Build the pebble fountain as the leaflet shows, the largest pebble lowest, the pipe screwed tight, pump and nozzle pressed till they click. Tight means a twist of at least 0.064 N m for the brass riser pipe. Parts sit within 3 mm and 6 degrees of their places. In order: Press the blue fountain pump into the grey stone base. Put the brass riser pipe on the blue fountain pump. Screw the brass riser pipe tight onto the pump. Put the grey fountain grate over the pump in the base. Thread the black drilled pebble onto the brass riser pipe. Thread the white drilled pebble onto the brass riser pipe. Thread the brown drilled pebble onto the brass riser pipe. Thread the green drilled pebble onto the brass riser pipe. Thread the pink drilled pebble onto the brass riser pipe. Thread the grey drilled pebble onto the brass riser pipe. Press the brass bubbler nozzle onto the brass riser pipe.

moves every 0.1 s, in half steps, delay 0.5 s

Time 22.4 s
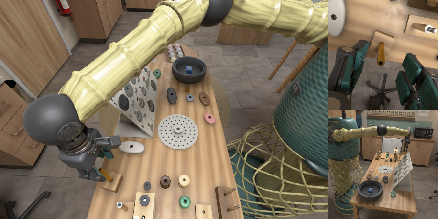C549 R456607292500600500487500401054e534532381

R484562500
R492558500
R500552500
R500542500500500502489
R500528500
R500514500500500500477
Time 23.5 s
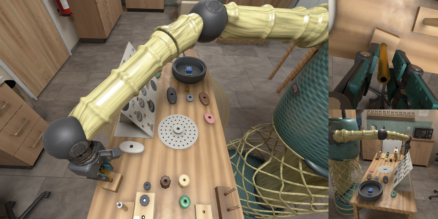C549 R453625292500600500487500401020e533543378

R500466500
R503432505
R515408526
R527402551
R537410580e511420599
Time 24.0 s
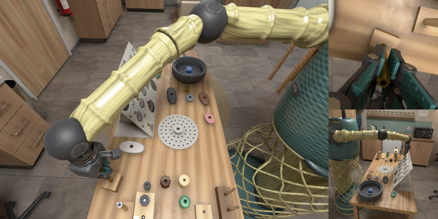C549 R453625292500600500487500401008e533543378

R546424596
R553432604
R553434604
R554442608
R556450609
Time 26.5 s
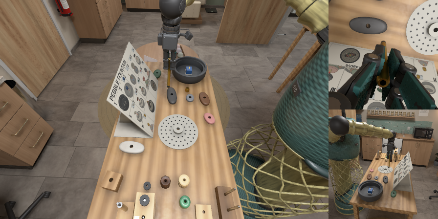C549 R508595402499600500488499401008e586511490

R547516592
R545514590
R545516590502498498500e586534538
R545514590
R545514590
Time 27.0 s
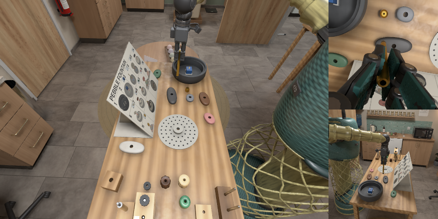C549 R522600429499600500488499401008e613518509

R544514588
R537514572
R527510553
R514504528
hold
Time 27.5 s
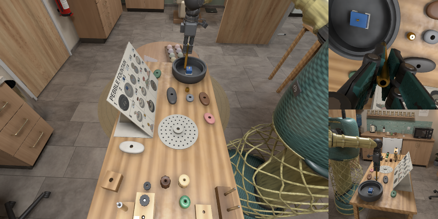C549 R535604455500600500489500401008e637527518

R498496498500500500500
hold
R500500498
R500514498
R498524498
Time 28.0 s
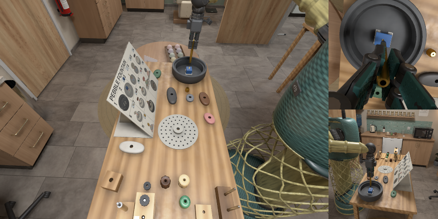C549 R542607470500600500489500401008e649531521

R498524498
R500520498
R502516498
R500512498
hold
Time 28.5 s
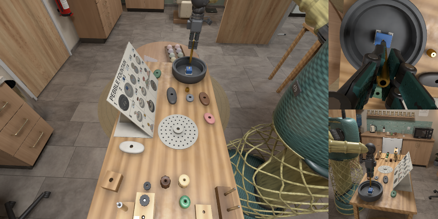C549 R542609469500600500489500401008e648532521

R498504500
hold
hold
R498502500500542500500e498504500
R498502500500584500500
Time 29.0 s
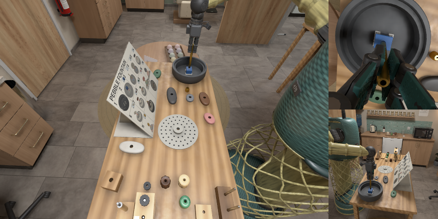C549 R542614469500600500489500401008e648533521

R498502500502600500500
R498502498502600500500e496500499
R498502500500602500500
R498500500500602500500
R498500498500602500500
R498500500500602500500
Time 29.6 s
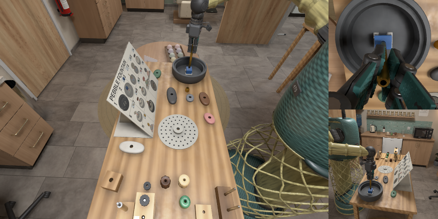C549 R542614469500600500452500413008e648532521

R498500500500602500500e500502500
R498500498500600500500
R498500498500600500500
R498500500500602498500
R498500500500602498500e496500499
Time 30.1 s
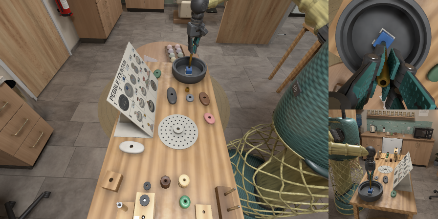C549 R542614469500600500401500488008e648532521

R500500498502600500500
R500500500502602500500
R498500500500600498500
R498500498500600498500e496498499
R498500498500600500500
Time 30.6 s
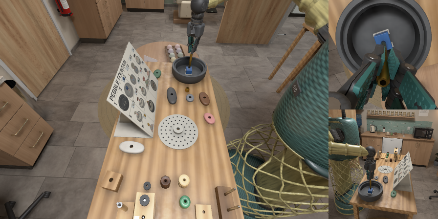C549 R542614469500600500432500573008e648531521

R500500500500602500500
R498500500500602498500
R498500498500600498500e494498499
R498500498500600498500
R500500500500600500500
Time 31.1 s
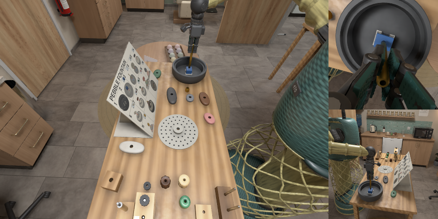C549 R542614469500600500520500598008e648531521

R500500500500600500500e500504500
R498500498500600498500
R498500498500600498500
R498502500502600500511
R498500500502570500500
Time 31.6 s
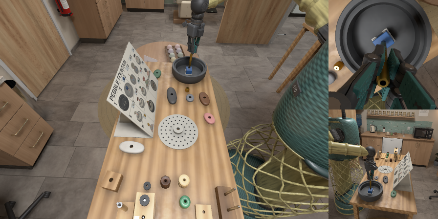C549 R542614469500600500591500541008e648530521

R498500498500530500500
R500500498
hold
R500500498500470500500
R500500498500428500500e502510502
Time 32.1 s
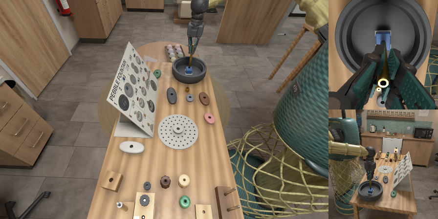C549 R542614469499600500591500459010e647529520

R500500500500406500500
R500498500500400500500
R500498498500400500500
R500500498500400500500
R500500498500400500500
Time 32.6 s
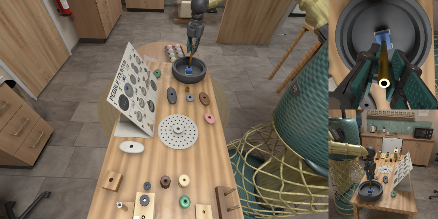C549 R542614469499600500592501462019e647530521

R500500498500398500500e498506500
R500498498500400500500
R500498500498400500500
R500498500498400500500
R500500498500400500500e500508502
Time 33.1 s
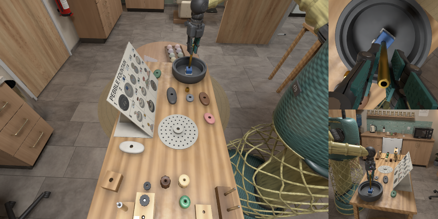C549 R542614469500600500586500552019e647530521

R500500498500400500500
R500500498500400500500
R500500498500400502500
R498498498498400502500
R500498500500400500500
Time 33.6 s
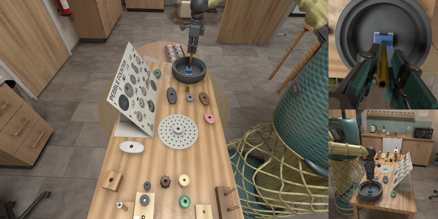C549 R542614469500600500508500600019e647531521

R500500500500400500500e498506500
R500500498500400500500
R500500500500400500500
R500498500500400500500
R498498498500400500500e502506502
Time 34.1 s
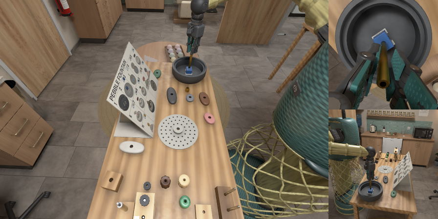C549 R542614469500600500431500572019e648531521

R498500498500400500500
R500500498500400500500
R500498498500398500500
R500498498500400500500
R500500500500400500500e500506500
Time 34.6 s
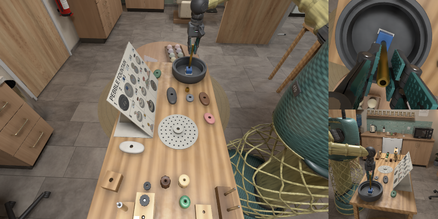C549 R542614469500600500403500476019e648533521

R500500500498418500500
R500500500500458500500
hold
R501498496500500500500
hold
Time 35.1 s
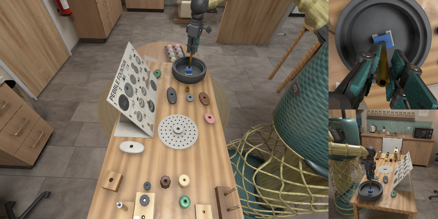C549 R542614469500600500462500407019e648533521

hold
R498500500
R498500500500500500497
R500500500
R504498501
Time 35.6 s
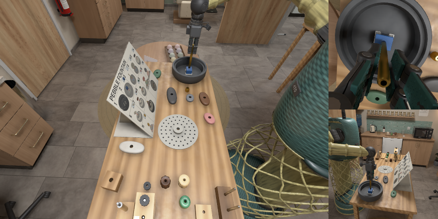C549 R542614469500600500489500401019e648533521

R504498501500500500496
hold
hold
R500500498500500500497
hold
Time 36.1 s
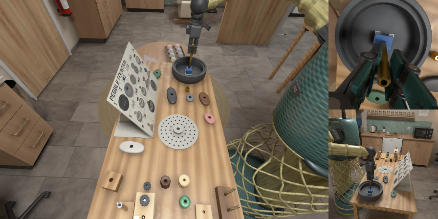C549 R542614470500600500489500401016e648533521

R500500500502500500497
hold
hold
hold
R500500500500520498500
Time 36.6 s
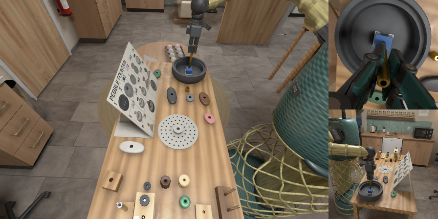C549 R542614469500600500489500401010e648534521

R500500500500558498500
R500500500500588500500
R502500500500600500500e502502500
R500500500500600500500
R500500500502600498500
R500500500502602498500
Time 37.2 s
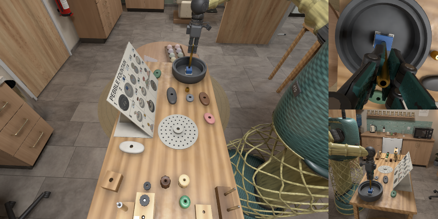C549 R542614469500600500478500402009e648533521

R500500500500602500500e502502500
R502500500500600500500
R502500500502600500500
R500500500502600498500
R500500500500600498500e498500500
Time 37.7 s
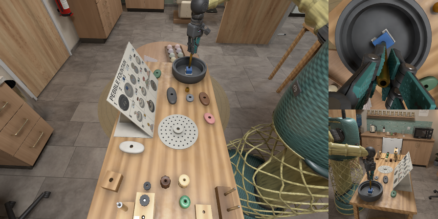C549 R542614469500600500409500459009e648532521

R500500500500600500500
R502500500502602500500
R502500500502600498500
R500500500500600498500e498500500
R500500500500600500500
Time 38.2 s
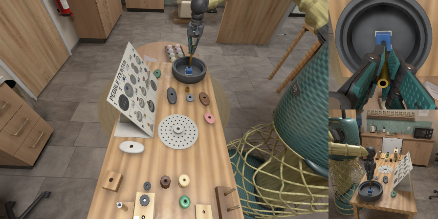C549 R542615469500600500413500550009e648532521

R502500500502600500500
R500500500502600498500
R500500500500602498500e498500500
R502500500500602500500
R502500500502600500500
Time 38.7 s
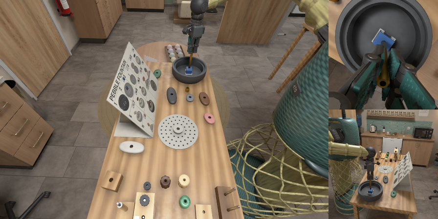C549 R542615469500600499490501599009e648531521

R500500500502600498500
R500500500500600498500e496500499
R500500500500600498500
R500500500502600500500
R500500500502600500500
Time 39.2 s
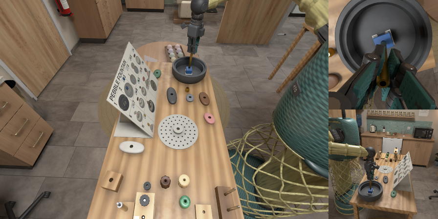C549 R542615469500600499568501573009e648531521

R500500500500592498511
R500500500500554498500e502502502
hold
R500498498500502500500
R500498498500490500500
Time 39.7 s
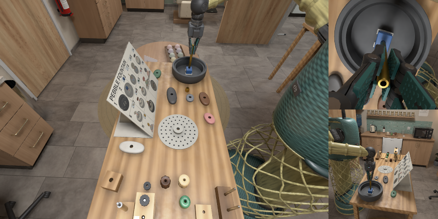C549 R542615469499600500598501479009e648529521

R500498498500454500500
R500500498500418500500
R500500498500402500500
R500500498500400502500
R498498500500400502500e502508500
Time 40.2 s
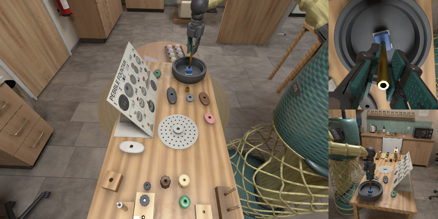C549 R543615470500600500585500448020e648530521

R500498500500400500500
R500500500500400500500
R500500498500400500500
R500500498500398500500
R500498498500400500500e502510502
